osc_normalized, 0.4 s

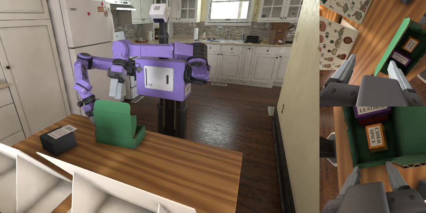R 501 -162 68, -5 39 -92, 99 14 0, 64. L 560 -3 270, 48 6 -87, -81 -35 -47, 80. Base. Camera 1225 524 582, -83 -39 -41, -42 91 -1

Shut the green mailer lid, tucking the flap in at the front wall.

[0.000, 0.000, 0.000, 0.000, 0.000, 0.000, -0.35, 0.118, 0.010, -0.068, -0.149, 0.293, 0.300, -0.71, 0.000, 0.000, 0.000]
